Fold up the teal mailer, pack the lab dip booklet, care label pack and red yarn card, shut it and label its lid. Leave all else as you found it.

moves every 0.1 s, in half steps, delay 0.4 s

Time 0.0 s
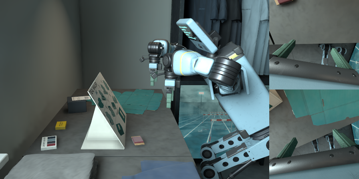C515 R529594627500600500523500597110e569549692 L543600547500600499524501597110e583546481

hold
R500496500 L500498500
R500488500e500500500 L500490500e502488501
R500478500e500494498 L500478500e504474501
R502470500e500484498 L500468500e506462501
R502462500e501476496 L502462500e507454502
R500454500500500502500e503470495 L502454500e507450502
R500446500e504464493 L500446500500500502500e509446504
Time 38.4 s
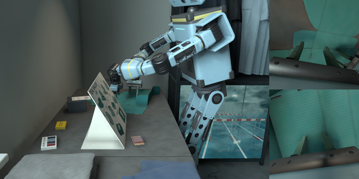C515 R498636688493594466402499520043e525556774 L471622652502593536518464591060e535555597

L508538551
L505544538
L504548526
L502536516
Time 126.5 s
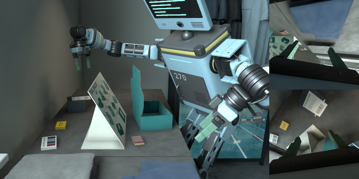C515 R424573617514599493548499588085e466548673 L548586423444579524464502407090e629565464

R500538500e497540503 L500538500e500546500
R500534500e497538503 L500534500e498544499
R500530502e496538501 L500530500e495546497
R500522502e496530501 L500522500e493538498
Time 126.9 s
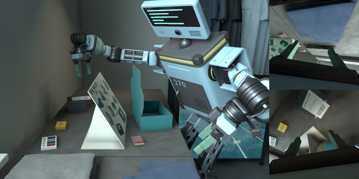C515 R424582617513599493548500588085e465558674 L548595423444579523463502407090e628576464

Le494522499
hold
hold
L500504500500500500500
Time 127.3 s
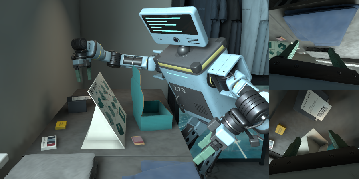C515 R424589617513599493548500588085e464566674 L548602423444579523463501407090e628586464

hold
hold
R493514481495512495500e499498494
R480534453491528488503e494494477
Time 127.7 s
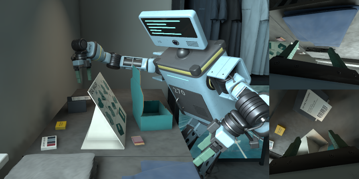C515 R424589617513599493548500588085e464566674 L548602423443579523464501407090e627586464

R470546437488538482500e491500463 L500502500
R468550434484542483500e488512460
R468550434482542484500e491522461
R469550433482542486500e491526461
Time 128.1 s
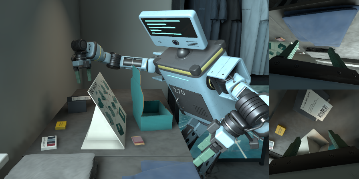C515 R423593613516598488556501583088e464565671 L548602423443579523464501407090e627586464

R469550431480542486500e494530466
R468548434479542489500
R468550434479544489500
R468550434477544491500
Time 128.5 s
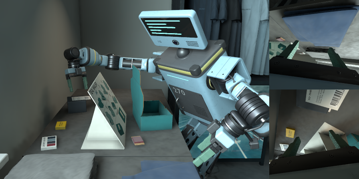C515 R417602600522594473577501564088e462569662 L548602423443579523463501407090e627586464

R469550431476542494500
R469550433476542495500
R469550431477542497500
R468548434477542497500
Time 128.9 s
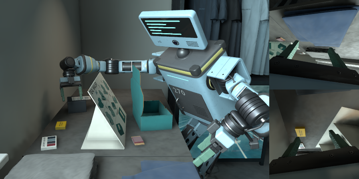C515 R410613585518587453593500536088e461576657 L548602423443579523464501407090e627587464

R476534452481532498500
R489516480
hold
hold
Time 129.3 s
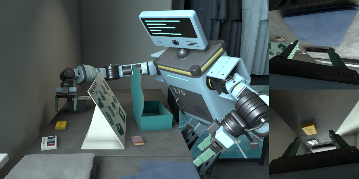C515 R404624571503577436600500506088e462585653 L548602423443579523464501407090e627587464

R500504498
R498522490
R498542484
R498544484
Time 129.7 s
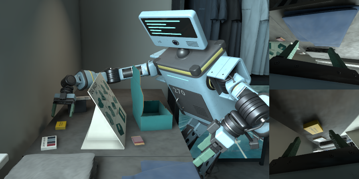C515 R401627566497573432600500495088e463587653 L548602423443579523463501407090e627587464

R497532488
R499516494
hold
hold
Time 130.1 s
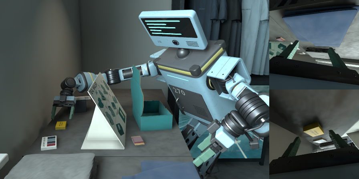C515 R401633564497573432600500496088e463590649 L548602423443579523464501407090e627587464

R500500500500502500460
R500500500500502500460
R500500500500500500460
hold
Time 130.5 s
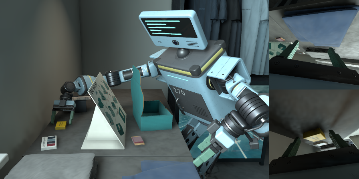C515 R401636563497573432600500496088e464591647 L548602423443579523463501407090e627587464

hold
hold
R500496502e497492503
R500478508e495482514
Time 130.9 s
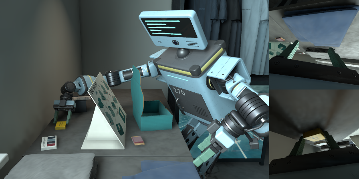C515 R401636563496573432600500495049e464591648 L548602423443579523463501407090e627587464

R502458516
R503448522
R503452520
R501470512
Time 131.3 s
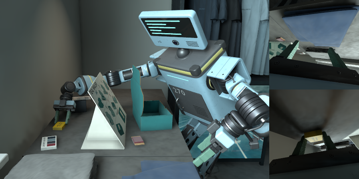C515 R401635563497573432600500495048e463589649 L548602423443579523463501407090e627587464

hold
hold
hold
R513476530500488500500
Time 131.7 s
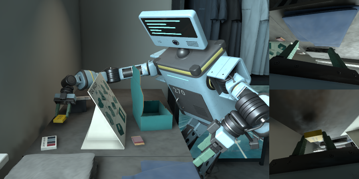C515 R401625567496573432600500495048e463586654 L548602423443579523463501407090e627586464

R530452563500478500500
R535442578500474500500
R537444575500474500500
R536444574500472500500
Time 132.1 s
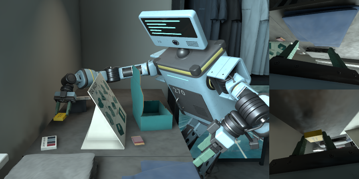C515 R402623569499573432600500498048e463585656 L548602423443579523464501407090e627587464

R537444575502472500500
R537442577502472500500e511472547
R537442577500472500500e511470545
R537444575500474500500
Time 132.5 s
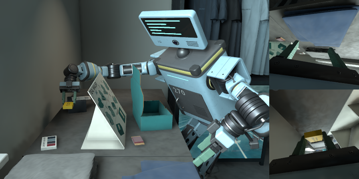C515 R410611586511573432598501517048e464581670 L548602423443579523463501407090e627587464

R537444575500474500500
R535442578500472500500
R534448574502474500500
R523466544502484500500
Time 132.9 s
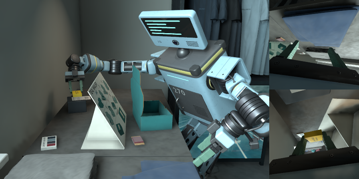C515 R418597604525573437592501538048e466576679 L548602423443579523463501407090e627587464

R508488517
R500500502500498498500
R500500500
hold
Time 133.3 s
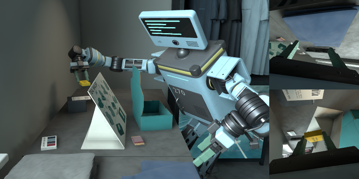C515 R424588616534573441586501551048e468572685 L548602423443579523463501407090e627587464

hold
hold
B500501498
B501503491
B502506481
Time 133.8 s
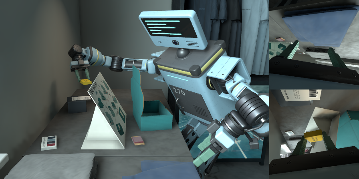C515 R424588616535573441586500551048e468572685 L548602423443579523463501407090e627587464

B503509470
B503512461
B504515452
B506517444
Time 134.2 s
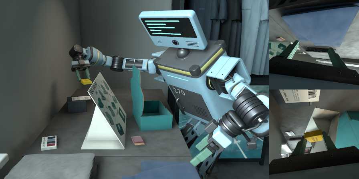C515 R425588620533573440587500549048e471572687 L543602423444579524461501408090e624587462

B507519437
B507521431
B507523427
B508524424
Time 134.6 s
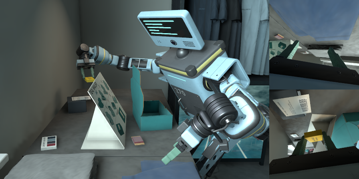C515 R430588638525573436593500536048e485572698 L520602426448579532448501414090e604587453

B509524421
B509524420
B509524420
B508524421
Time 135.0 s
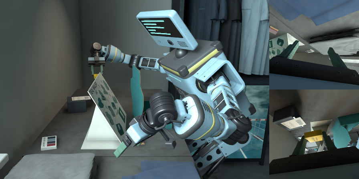C515 R442588663510573432599500515048e509572710 L483602437456579543431501428090e572587445

B508523425
B507521430
B506519436
B506518442
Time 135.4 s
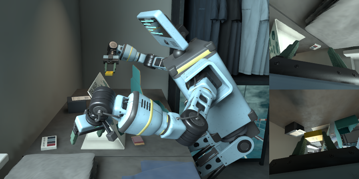C515 R462588688493573432600500491048e538572717 L447602458468579552415501447090e535587444

B505516450
B504513458
B503510468
B502507477
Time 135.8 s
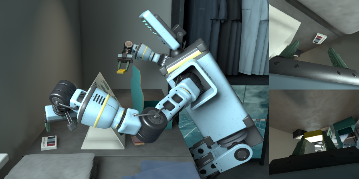C515 R482588704480573435596500471048e562572717 L423602482479579557407501464090e506587451

B501504487
hold
hold
hold
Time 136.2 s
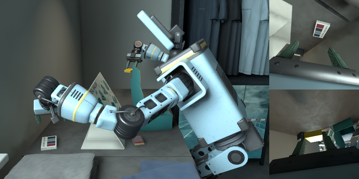C515 R494588711473573437592500461048e575572715 L411602496485579559403501475090e491587456

hold
hold
L487532515500498500500
L475564533
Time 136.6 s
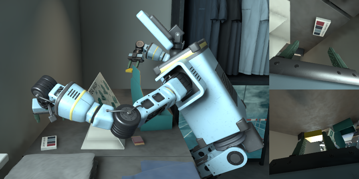C515 R494588711473573437592500461048e576572715 L411602497485579559403501475090e490587456

L471578540500498500500
L470574538500496502500
L470574538500496502500
L471568534500496502500
L482542521
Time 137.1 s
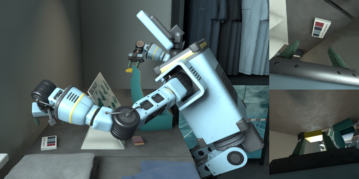C515 R494588711473573437592500461048e576572715 L406613502485579559403501474090e488591460

L496514507
hold
hold
hold
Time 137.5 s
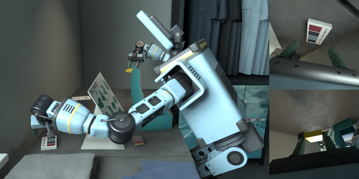C515 R494588711473573437592500461048e576572715 L401626509483579559404500472090e486597466

hold
hold
L500498498
hold
hold
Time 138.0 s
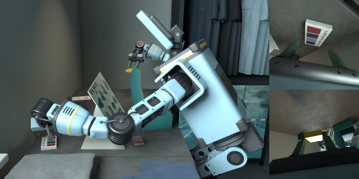C515 R494588711473573437592500461048e576572715 L401627509482579559404500471090e486598466

hold
L502520500
L504540499
L502542501
L499530506
L497518505
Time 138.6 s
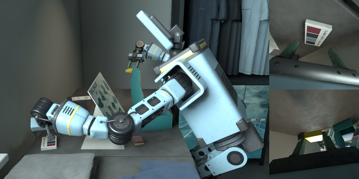C515 R494588711473573437592500461048e576572715 L401627509482579559404500471090e486598466

hold
L500500500
L500498500500500500461
hold
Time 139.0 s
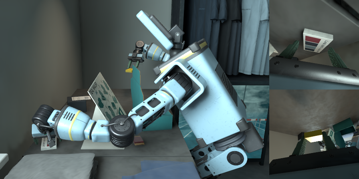C515 R494588711473573437592500461048e576572715 L401635509482579559404500472090e487601466

L500500500
hold
hold
hold
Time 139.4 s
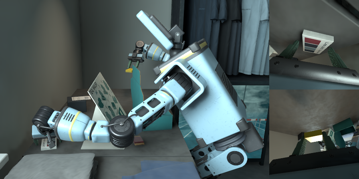C515 R494588711473573437592500461048e576572715 L401635509482579559404500471079e487601466

L501496498
L502478493
L505458486
L506448482
L504452485
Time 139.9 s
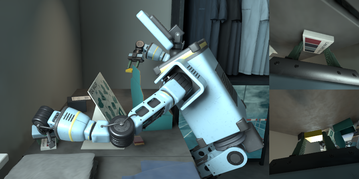C515 R494588711473573437592500461048e576572715 L401635509482579559404500472064e487601466

L502470489
hold
L500498500
hold
